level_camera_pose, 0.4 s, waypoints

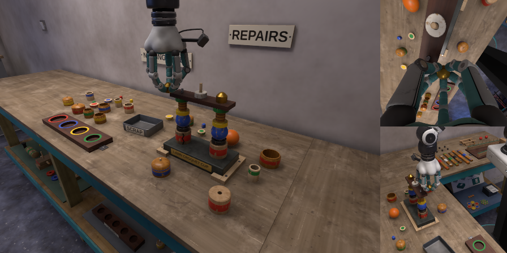R -61 160 562, 1 100 1, -95 1 -30, 21, tips 0 -19 146, 18 -6 146, 10 15 146, -11 14 146, -18 -6 146. Base. Camera 387, 0 45 89, 100 1 0
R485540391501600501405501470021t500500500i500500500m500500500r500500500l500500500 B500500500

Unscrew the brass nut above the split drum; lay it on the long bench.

R469550381500600500411500545008t500509496i486504492m493489493r509488492l514505492 B499500500
